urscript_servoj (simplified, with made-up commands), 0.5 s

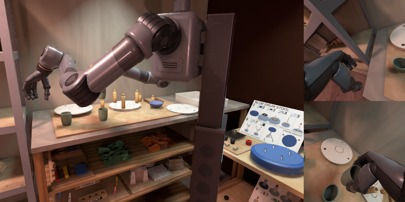R joints 28 25 -37 106 1 -100 72, 585 -141 1003, 0 0 -100, 87 -49 0, 49, tips 17 13 124, 26 77 125, 6 79 125, -15 71 121. L joints 34 36 -31 96 22 -80 49, 666 213 1021, -1 0 -100, -98 -17 1, 49, tips 17 -14 124, 27 -80 125, 6 -80 125, -16 -80 121. Torso joints 756. Base. Camera -170 816 1240, 38 -89 -25, -92 -39 2
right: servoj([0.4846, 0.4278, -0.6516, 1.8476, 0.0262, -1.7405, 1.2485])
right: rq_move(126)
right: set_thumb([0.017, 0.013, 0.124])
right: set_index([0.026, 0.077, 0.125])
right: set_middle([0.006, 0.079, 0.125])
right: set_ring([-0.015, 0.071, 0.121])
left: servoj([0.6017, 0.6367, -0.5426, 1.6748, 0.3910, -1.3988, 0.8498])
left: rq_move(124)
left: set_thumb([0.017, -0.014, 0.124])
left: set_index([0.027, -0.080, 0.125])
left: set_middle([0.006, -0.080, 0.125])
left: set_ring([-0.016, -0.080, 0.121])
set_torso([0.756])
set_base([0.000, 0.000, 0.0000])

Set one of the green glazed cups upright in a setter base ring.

right: servoj([0.4066, 0.5463, -0.4613, 1.8170, 0.0465, -1.7492, 1.2847])
right: rq_move(166)
right: set_thumb([0.019, 0.031, 0.121])
right: set_index([0.025, 0.067, 0.123])
right: set_middle([0.006, 0.073, 0.124])
left: servoj([0.6008, 0.6368, -0.5432, 1.6752, 0.3899, -1.3983, 0.8503])
left: set_index([0.026, -0.080, 0.125])
set_base([0.000, 0.000, 0.0001])
